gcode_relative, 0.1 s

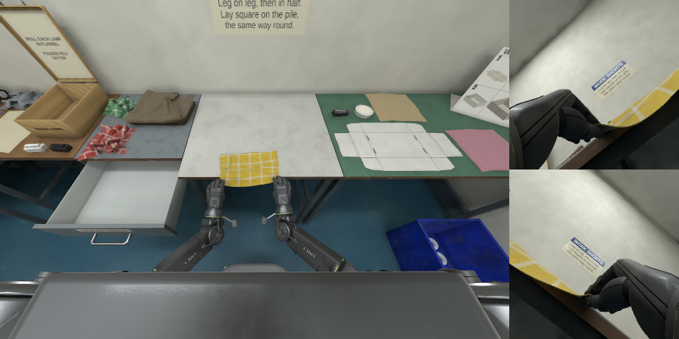R 477 -85 787, 93 9 -34, 34 3 94, 0, tips 12 33 106, 18 42 106, 3 42 106, -11 38 102, -23 40 92. L 466 128 785, 94 -6 -34, -34 2 -94, 0, tips 10 -33 106, 14 -42 105, 2 -40 106, -11 -38 103, -23 -40 92. Base. Head 0 56. Camera 123 0 1389, 56 0 -83, 0 -100 0

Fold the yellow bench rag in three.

T1 G91 G1 X2.1 Y-0.1 Z4.9 A-0.3 B2.7 C0.0 S0.1
T2 G91 G1 X2.0 Y0.7 Z4.7 A0.3 B2.7 C0.3 S0.0
